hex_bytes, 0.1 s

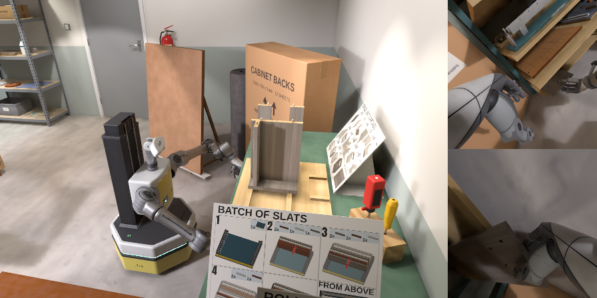R 179 1501 1610, 98 0 21, 0 100 0, 30, tips 15 27 134, 25 72 136, 7 73 135, -11 73 132. L 74 1178 1866, 0 100 0, -89 0 46, 67, tips 12 -9 134, 25 -93 135, 7 -93 136, -12 -93 132. Base. Camera 1509, -1 45 89, 100 3 0

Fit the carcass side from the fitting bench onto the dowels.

805800809800800800BD98038117FF800800800800800800800800800800800800800800800597800800800800800800800800800800800800800800800
